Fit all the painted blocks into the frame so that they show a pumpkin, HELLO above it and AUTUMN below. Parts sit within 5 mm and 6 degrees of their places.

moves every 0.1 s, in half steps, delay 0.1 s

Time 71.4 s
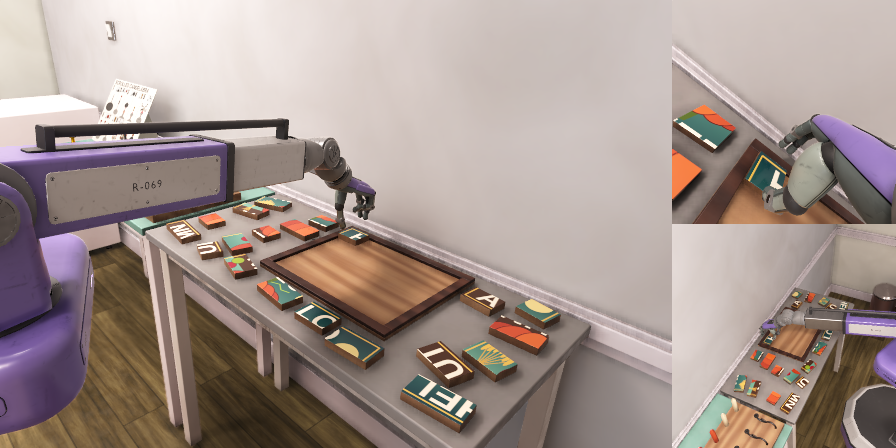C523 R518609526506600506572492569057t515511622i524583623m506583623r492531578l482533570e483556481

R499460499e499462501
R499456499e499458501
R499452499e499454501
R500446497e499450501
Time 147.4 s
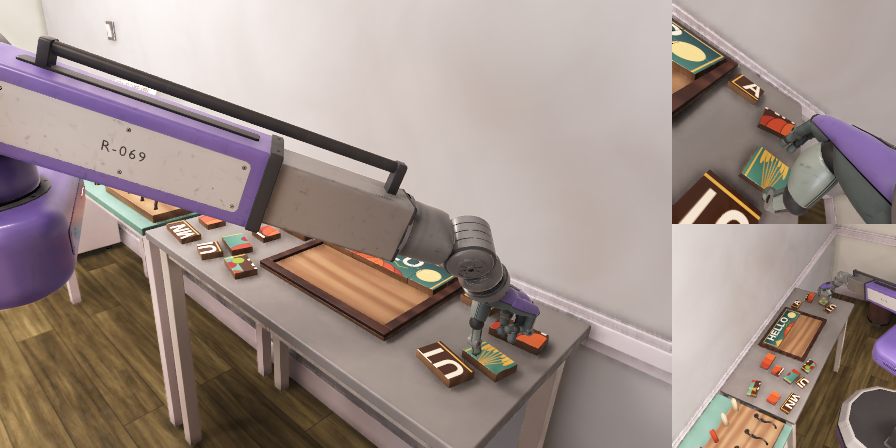C523 R570616411500600500586500552058t515511622i524584623m506584623r491531578l482533570e524557391

R501532499
R500532497t500503500i500498500m500498500l500500501
R499524499t500506500i500495500m500495500
R499516499i500495500
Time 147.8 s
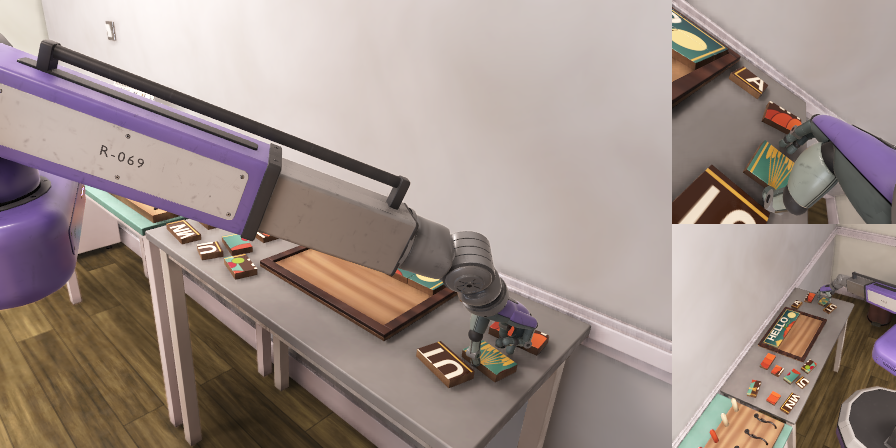C523 R570622411500600500586500552054t515513622i524583623m506582623r491531578l482532570e525562391

R499508499i500495500m500495500
R500502500i500495500m500495500
Rt500497500i500499500m500499500
Rt500502499i500499500m500498499r500500499l501500500
Rt501509498i499497500m500497499r500499496l501499497
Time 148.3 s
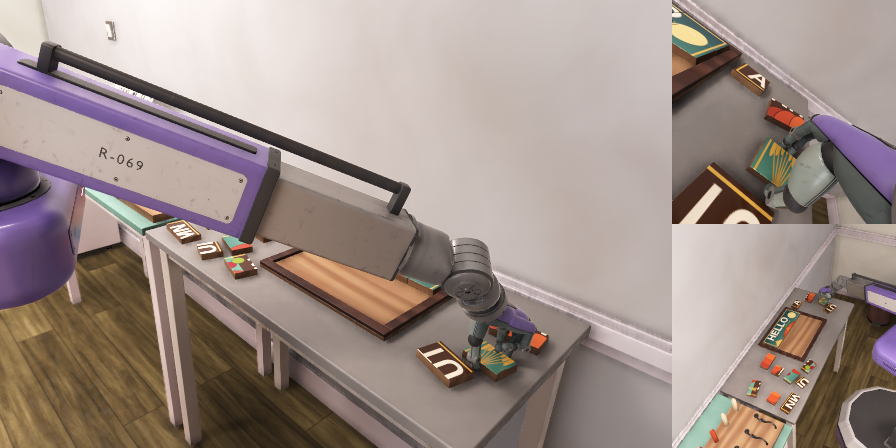C523 R570623411500600500586500552050t515514623i524578623m506578623r491531578l482532570e525563391

Rt501511498i499495500m500494499l502499496
Ri499494500m500494499r500499496
Rt501511498i500492499m500492498r500499496l502500496
Rr500499496l501500496
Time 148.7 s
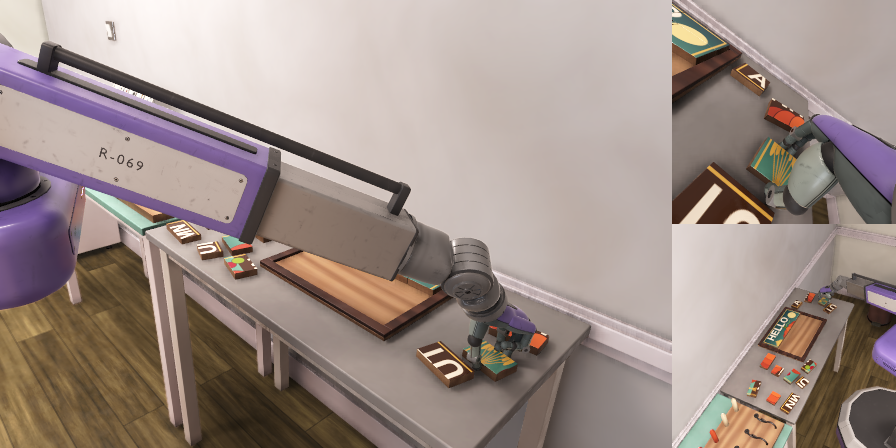C523 R570623411500600500586500552046t515516622i524577623m506577623r492530573l483531565e525563391

Rt500512498r500499496
Rm500493499r500499496l501499496
R499490499i499494500r500499496l501500496
R499476499
R494458506t501513498r500499496l500500497
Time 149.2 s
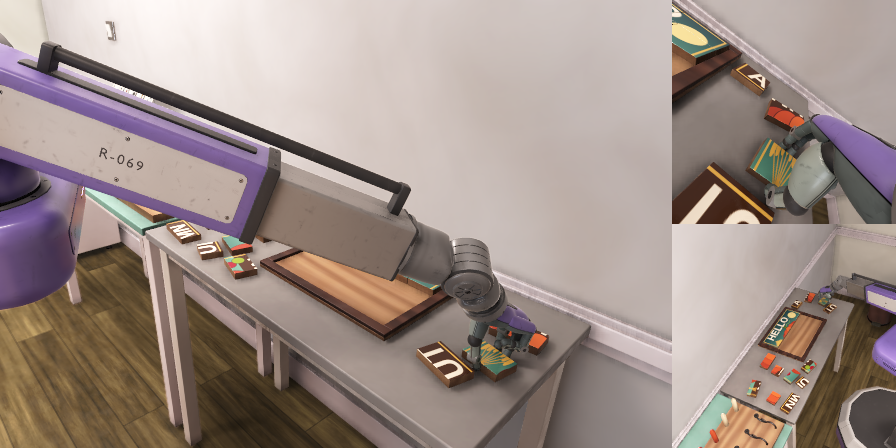C523 R570622411500600500586500552046t515515622i524577623m506577623r492529569l484531560e525562391

R487446515
R474442533500498500500r500500496
R458446557500496500500
R442460581500494500500
